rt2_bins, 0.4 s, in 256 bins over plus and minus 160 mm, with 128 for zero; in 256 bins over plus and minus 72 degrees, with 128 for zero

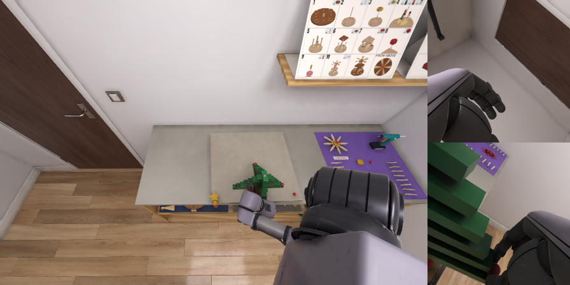R 60 -345 116, 0 0 -100, -92 -39 0, 5, tips 15 32 124, 22 60 125, 5 44 69, -11 41 61, -27 38 55. L 478 295 495, 69 8 -72, -73 12 -67, 42, tips 15 -18 124, 23 -76 125, 5 -75 125, -13 -76 122, -34 -76 109. Base. Head -60 58. Camera 194 -60 1045, 27 -46 -84, -87 -50 0

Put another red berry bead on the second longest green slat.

0 128 128 128 128 128 128 239 127 123 129 128 132 129 128 128 128 128 128 128 128 128 128 128 128 128 128 128 128 143 128 128 128 128 128 128 128 128 128 128 128 128 128 128 128 128 128 128 128 128
